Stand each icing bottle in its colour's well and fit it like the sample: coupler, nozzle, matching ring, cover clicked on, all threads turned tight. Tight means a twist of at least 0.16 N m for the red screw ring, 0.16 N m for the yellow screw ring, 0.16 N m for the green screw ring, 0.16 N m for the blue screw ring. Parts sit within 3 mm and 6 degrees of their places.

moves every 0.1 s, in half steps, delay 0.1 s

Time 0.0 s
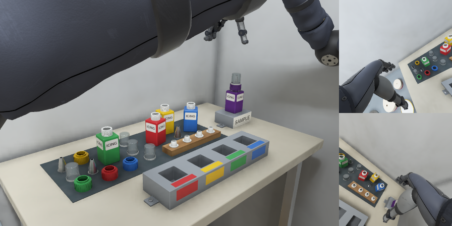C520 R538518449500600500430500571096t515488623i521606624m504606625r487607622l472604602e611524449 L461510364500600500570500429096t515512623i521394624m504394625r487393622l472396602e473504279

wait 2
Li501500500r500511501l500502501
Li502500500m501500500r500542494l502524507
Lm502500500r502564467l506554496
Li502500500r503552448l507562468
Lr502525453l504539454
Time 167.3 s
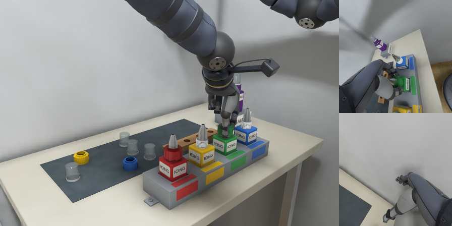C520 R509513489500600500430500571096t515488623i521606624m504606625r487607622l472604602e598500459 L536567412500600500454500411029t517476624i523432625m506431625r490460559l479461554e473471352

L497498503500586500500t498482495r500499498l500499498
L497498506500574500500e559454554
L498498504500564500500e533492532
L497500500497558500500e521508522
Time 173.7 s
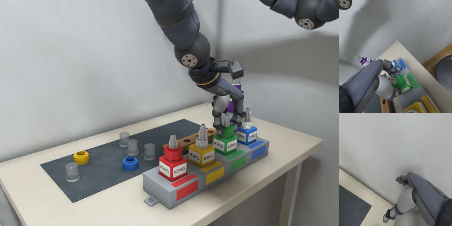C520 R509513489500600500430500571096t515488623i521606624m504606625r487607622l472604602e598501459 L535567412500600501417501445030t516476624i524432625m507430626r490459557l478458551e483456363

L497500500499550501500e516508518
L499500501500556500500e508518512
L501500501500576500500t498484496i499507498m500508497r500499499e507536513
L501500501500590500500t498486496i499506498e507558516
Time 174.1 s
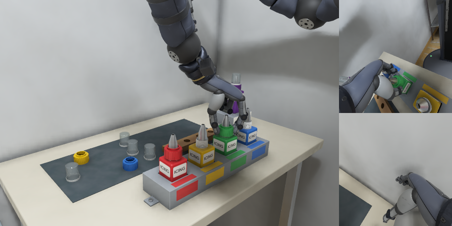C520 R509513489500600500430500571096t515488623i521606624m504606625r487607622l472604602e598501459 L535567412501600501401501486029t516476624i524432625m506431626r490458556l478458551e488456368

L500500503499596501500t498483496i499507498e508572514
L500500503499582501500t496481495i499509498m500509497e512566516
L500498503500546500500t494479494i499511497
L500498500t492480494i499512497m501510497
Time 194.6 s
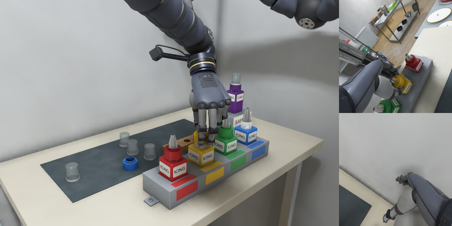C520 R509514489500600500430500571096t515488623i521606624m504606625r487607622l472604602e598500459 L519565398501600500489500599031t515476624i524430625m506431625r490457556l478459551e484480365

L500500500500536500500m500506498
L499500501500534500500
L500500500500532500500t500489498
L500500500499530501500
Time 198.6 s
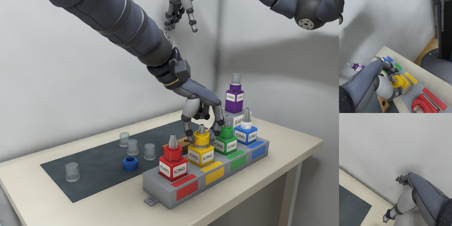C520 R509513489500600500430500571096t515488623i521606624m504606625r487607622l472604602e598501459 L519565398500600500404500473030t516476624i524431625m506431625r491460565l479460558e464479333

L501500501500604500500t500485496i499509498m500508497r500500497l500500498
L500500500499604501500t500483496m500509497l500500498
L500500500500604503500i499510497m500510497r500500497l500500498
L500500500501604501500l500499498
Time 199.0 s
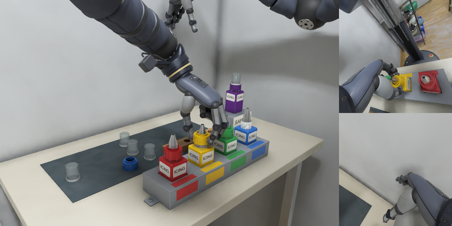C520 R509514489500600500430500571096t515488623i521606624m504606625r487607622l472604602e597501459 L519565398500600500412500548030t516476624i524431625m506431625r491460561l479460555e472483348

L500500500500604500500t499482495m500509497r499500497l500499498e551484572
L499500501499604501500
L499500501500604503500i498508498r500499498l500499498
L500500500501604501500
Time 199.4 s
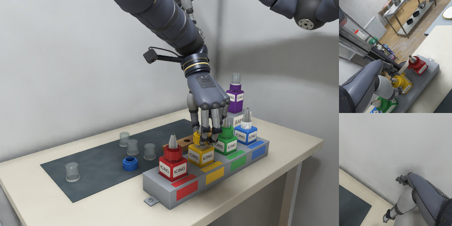C520 R509514489500600500430500571096t515488623i521606624m504606625r487607622l472604602e597501459 L519565398501600500471500596030t516476624i524432625m506431625r490460558l479459553e482481363

L500500500501596501500
L500500500500560503500i499509498r499499499
L500500500500522503500
hold
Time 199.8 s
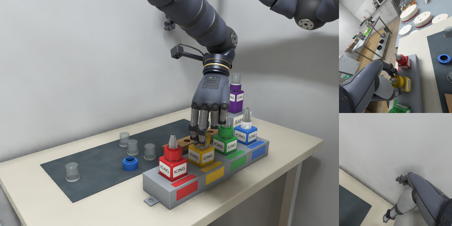C520 R509513489500600500430500571096t515488623i521606624m504606625r487607622l472604602e597501459 L519565398501600500534500594030t516476624i524431625m506431625r490459557l478459551e489478370

Lt499482495r500498499
Lt499487497i499507499m500507498r500499499
L500500500500498500500t500496499i500502499m500502499r500500499
L500500500500496500500t500501500i500499500m500499500r500501500
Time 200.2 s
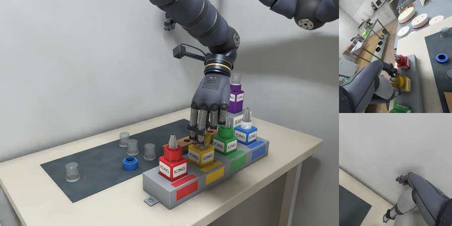C520 R509514489500600500430500571096t515488623i521606624m504606625r487607622l472604602e597501459 L519565398500600500535500594030t515476624i524431625m506431625r490458556l478459551e489478370

L500500500500494500500t500502500i500498500m500498500
L500500500500486500500t500503500i500497500m500497500
L499500499500452500500t500504500i500496500m500496500
L499500499501418499500t500505500i500495500m500495500r500502503l500500503
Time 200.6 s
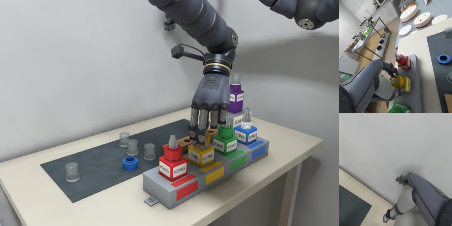C520 R509514489500600500430500571096t515488623i521606624m504606625r487607622l472604602e597501459 L519565398500600500529500596035t515478624i524429625m506428625r490459556l478459551e488478370

L499500499500402500500r500501506l500501503
L499500499500400500500t500502500r500501505l501502506
L499500499500400500500
L500500497500400500500r500499504l500500503
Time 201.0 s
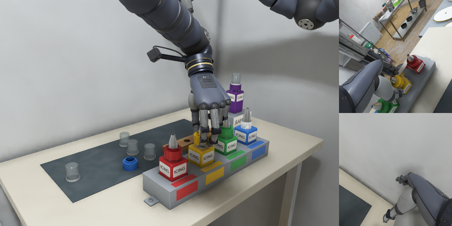C520 R509514489500600500430500571096t515488623i521606624m504606625r487607622l472604602e597501459 L519565398500600500463500593044t515483624i524424625m506423625r490460561l478460555e481482362

L501498499500400500500l500500502e453498432
L501500499503400500500r500499503l500500502
L499500499503400500500r500500502
L500500497501400499500
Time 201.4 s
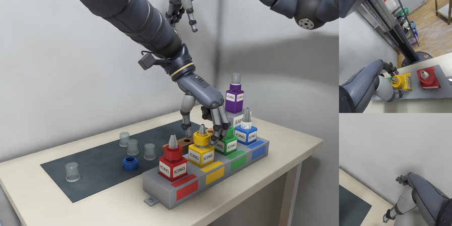C520 R509513489500600500430500571096t515488623i521606624m504606625r487607622l472604602e598501459 L519565398499600500409499541044t515483624i524424625m506423625r490459565l479460559e471483348

L501500499500402500500
L501500499500404500500
L501498499501416499500
L501498499503430500500e493440493
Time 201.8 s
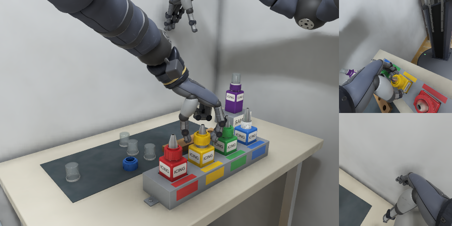C520 R509514489500600500430500571096t515488623i521606624m504606625r487607622l472604602e598501459 L519566398499600499405499469044t515483624i524424625m506423625r490460566l479460559e464479333

L503498500500454500500
L503498500500480500500
hold
hold
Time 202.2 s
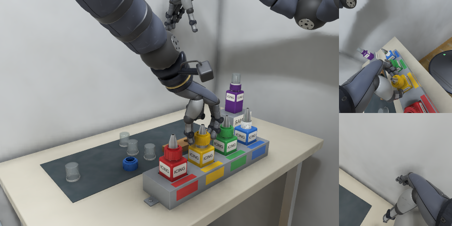C520 R509513489500600500430500571096t515488623i521606624m504606625r487607622l472604602e597501459 L519565398500600500422500437044t515483624i524424625m506423625r490460566l479460559e463469333

L500500500t500499500i499501500m500501500
L500500500500502500500t500495500i499505500m500505500
L500500500500504500500
Li500505500m500505500
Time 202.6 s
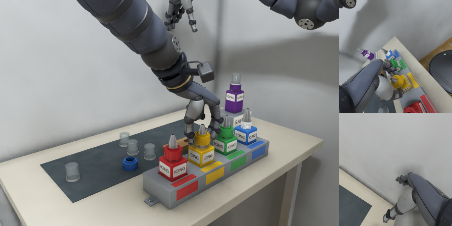C520 R509513489500600500430500571096t515488623i521606624m504606625r487607622l472604602e597501459 L519565398499600500422499438042t515482624i524425625m506425625r490460566l479460559e464469333

L500500500500502500500t500496500i500505500m500505500
L500500500500504500500i500505500m500505500
L500500500500510500500t500501500i500499500m500505500
L500500500500530500500t500496499i500502499m500502499
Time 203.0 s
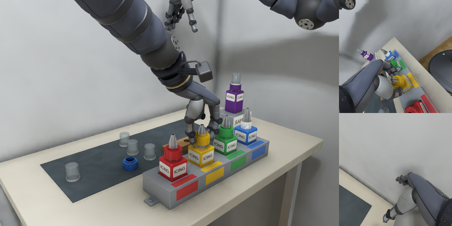C520 R509514489500600500430500571096t515488623i521606624m504606625r487607622l472604602e597501459 L519565398499600500420500440033t515478624i524430626m506430626r490460566l479460559e463470332

L499500499500546500500t500488498i499505499m500504498r500500498l500500498
L500500497499546499500t500486497i499507498m500505497r500500497
L501500499499540499500l501500497
L500500500500536500500t500488497i499508498m500507498r500500497
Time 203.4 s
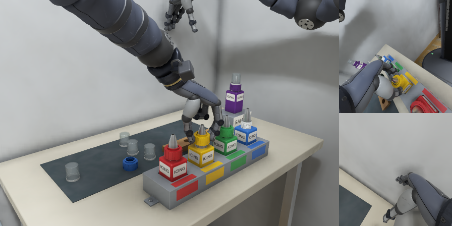C520 R509514489500600500430500571096t515488623i521606624m504606625r487607622l472604602e597501459 L519565398500600500407500464031t516476624i523430625m506431625r490460564l478460558e464478332

L500500500500534500500t500487497r500500497l501499498
L500500500500534500500l500500498
L500500500500538500500r500500497l500500498
L500500500500562500500t500486497l500500498
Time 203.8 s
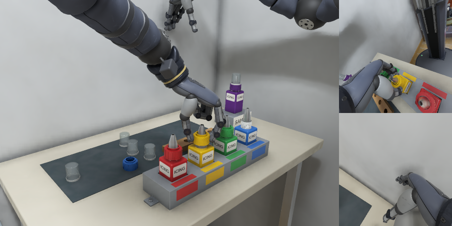C520 R509514489500600500430500571096t515488623i521606624m504606625r487607622l472604602e597501459 L519565398500600500401500489030t515476624i523431625m506431625r490460561l479460555e465481335

L500500500500588500500m500507498r500499497l500499498
L501500501500602500500t500485497i499508499l500499498
L501500501500600500500r500499498l500499498
L500500500499574501500t501483496i499510498m500509497r500499498
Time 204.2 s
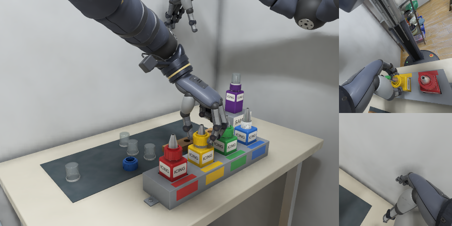C520 R509514489500600500430500571096t515488623i521606624m504606625r487607622l472604602e597501459 L519566398500600500412500547030t515476624i523431625m506431625r490459558l479459553e472484348

L499500499499548501500l500499499
L499500499500536500500r499499499
L500500500500534500500r499498499
L500500500500534500500
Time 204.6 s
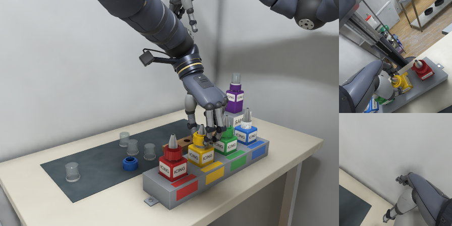C520 R509513489500600500430500571096t515488623i521606624m504606625r487607622l472604602e597501459 L519566398500600500440500580030t515476624i524431626m505431625r490458556l478458551e478483357

L500500500500540500500
L500500500500564500500
L500500500501588501500e538480546
L500500500501600501500
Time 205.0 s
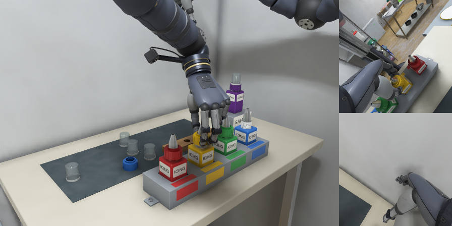C520 R509514489500600500430500571096t515488623i521606624m504606625r487607622l472604602e597501459 L519566398501600500472500596030t515476624i524431626m505431625r490457556l478458551e482482363

L500500500499596501500
L501500501499560501500
L500500500
L497500500500502500500
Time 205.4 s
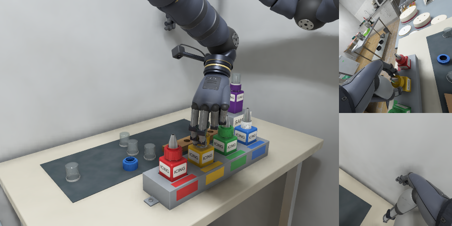C520 R509513489500600500430500571096t515488623i521606624m504606625r487607622l472604602e597501459 L519566398500600500535500594030t515476624i524431626m505431625r490457556l478458551e489478370

hold
L500500500
Lt500487497i499507498m501507498
L500500500500498500500t500496499i500503499m500502499
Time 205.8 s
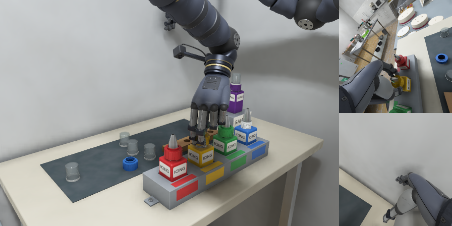C520 R509513489500600500430500571096t515488623i521606624m504606625r487607622l472604602e597501459 L519566398500600500536500593030t515476624i524431626m505431625r490457556l478458551e489478370

L500500500500496500500t500501500i500499500m500499500
L500500500500494500500t500502500i500498500m499498500
L500500500500484500500t500503500i500497500m500497500
L500500500500452500500t500504500i500496500m500496500
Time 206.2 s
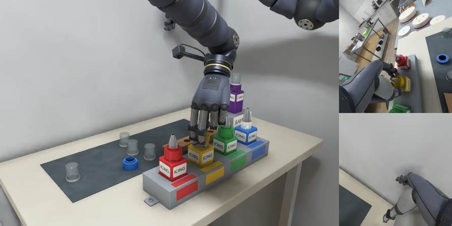C520 R509514489500600500430500571096t515488623i521606624m504606625r487607622l472604602e597501459 L519566398500600500533500594033t515478624i524430626m505430626r490457556l478458551e489478370

L500500500501418499500t500504500i500494500m501494500r500502504l501502503
L499500499501402499500i500496500r500501503l500501503
L497500497500400500500m501498500r500502507l501502505
L500500497500400500500r500500504l500501503
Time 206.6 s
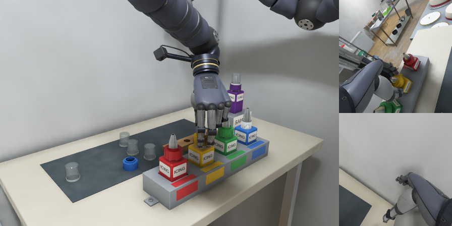C520 R509514489500600500430500571096t515488623i521606624m504606625r487607622l472604602e597501459 L519566398500600500481500598043t515482624i524424626m506424626r490458558l478459553e483482364

L501500499500400500500r500501503l500500502
L500500500501400499500r500500502l500500502e453500432
L500500497501400499500r500500502
L500500497500402500500r500500502
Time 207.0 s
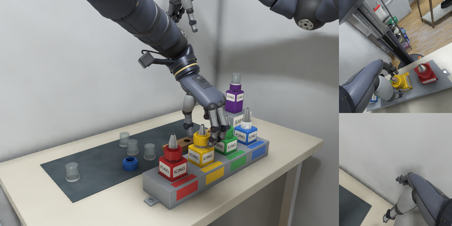C520 R509514489500600500430500571096t515488623i521606624m504606625r487607622l472604602e597501459 L519566398500600500418500558044t515482624i524424625m506424626r490459563l478460557e474484352

L500500497501402499500r500500502l501500501
L501500499501400499500l501500501
L501500499500402500500r500501501
L501500499500414500500r500501501l500501501
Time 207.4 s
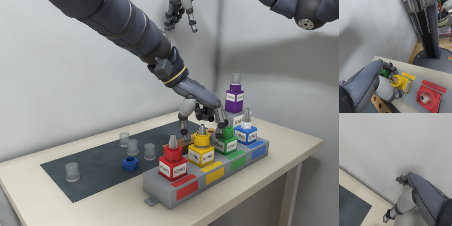C520 R509514489500600500430500571096t515488623i521606624m504606625r487607622l472604602e597501459 L519566398500600500401500486044t515482624i524424625m506424626r490459565l479460558e465482335

L501498499501428501500
L503498500501456499500
L503498500501484499500
L500500500500496500500
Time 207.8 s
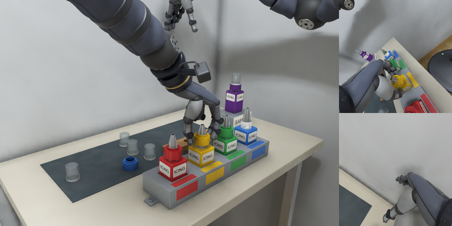C520 R509513489500600500430500571096t515488623i521606624m504606625r487607622l472604602e597501459 L519566398500600500421500439044t515482624i524424625m506424626r490460566l478461559e463472331

hold
hold
L501500499500502500500t500498500i500503500m500503500
L501500499500504500500t500495500i500505500m500506500
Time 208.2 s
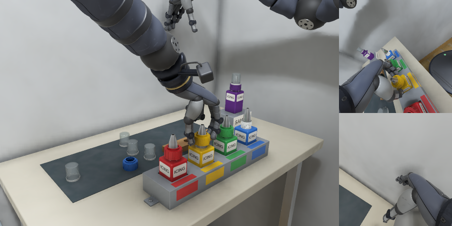C520 R509514489500600500430500571096t515488623i521606624m504606625r487607622l472604602e597501459 L519566398500600500422500437044t515482624i524424625m506424626r490460566l478461559e463471331

L500500500i500505500
L500500500500502500500t500496500i500505500m500506500
L500500500500504500500t500496500i500505500m500506500
L500500500500510500500t500499500i500505500m500501499
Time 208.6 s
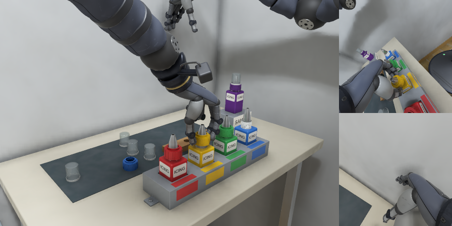C520 R509514489500600500430500571096t515488623i521606624m504606625r487607622l472604602e597501459 L519566398500600500421500439034t515478624i524429625m506429626r490460566l478461559e463472331

L500500500500530500500t500501500i500506500
L499502499500552500500t500493499i499503499m500505498r500500499
L499502499500576500500t500486497i499506498m500508498r500500497l501499498
L499502501500594500500t500484497m500508498
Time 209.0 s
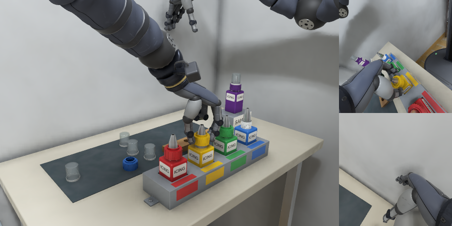C520 R509513489500600500430500571096t515488623i521606624m504606625r487607622l472604602e597501459 L519566398500600500409500458033t516479624i524432626m506431625r490460566l478461559e463478330

L500502503500602500500t500483496i499507498m499508498r500500497l501499497
L500500503500604500500t500482496i499508498m499510497r500500497
L500500500499604501500i499509498l501500498
L500500500499604501500r500500497l500500498
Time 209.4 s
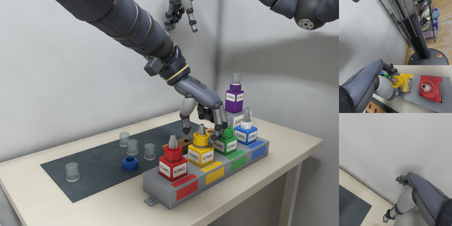C520 R509514489500600500430500571096t515488623i521606624m504606625r487607622l472604602e597501459 L519566398500600500404500530030t516477624i524432625m506431625r490460562l479460556e469484344

L499500501501604501500t500482495l500500498
L499500501501604501500e550484571
L500500500500604503500r500499497l500499498
L501500501500604503500
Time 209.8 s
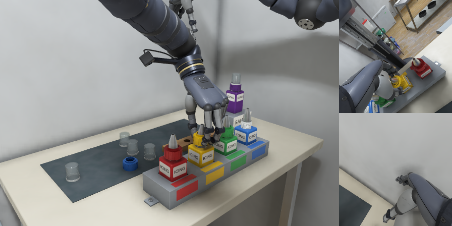C520 R509514489500600500430500571096t515488623i521606624m504606625r487607622l472604602e597501459 L519566398501600501453500588030t516477624i524432625m506432625r490460560l479460554e479483360

L500500503500604503500
L499500501500598503500t499482496r500499498l500499498
L500500500501562501500
L500500500
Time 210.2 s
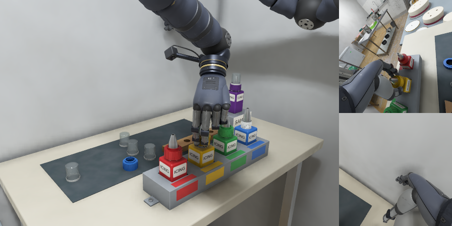C520 R509514489500600500430500571096t515488623i521606624m504606625r487607622l472604602e597501459 L519566398500600500526500597030t516476624i524432625m506431625r490459557l478459552e488480369

Lt499485496i499507498m500509497r499498499
L499500501500500500500t498488497i499506499m500507498
L500500500
Lt499491498i499504499m500506498
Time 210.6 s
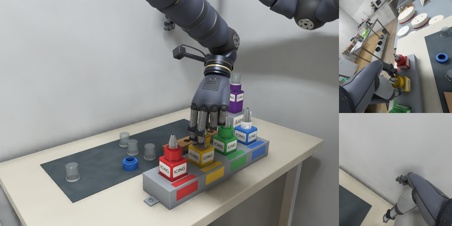C520 R509514489500600500430500571096t515488623i521606624m504606625r487607622l472604602e597501459 L519566398500600500535500594030t515477624i524432625m506431625r490457556l478458551e489479370

L500500500500498500500t500497499i500502499m500502499
L500500500500496500500t501500500i500499500m500499500r500501500
L500500500500494500500t501502500i500498500m500498500
L500500500500486500500t500503500i500496500m500497500
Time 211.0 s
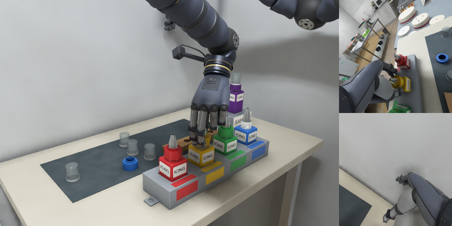C520 R509514489500600500430500571096t515488623i521606624m504606625r487607622l472604602e597501459 L519566398500600500534500594032t515478624i524431625m506431625r490457556l478458551e489479370

L500500500500452500500t500504500i500496500m500496500
L500500500500418500500t500504500i500494500m500494500r500502503l501502504
L499500499500402500500m500496500r500501506l500501503
L497500497500400500500t500501500r500501505l501502506
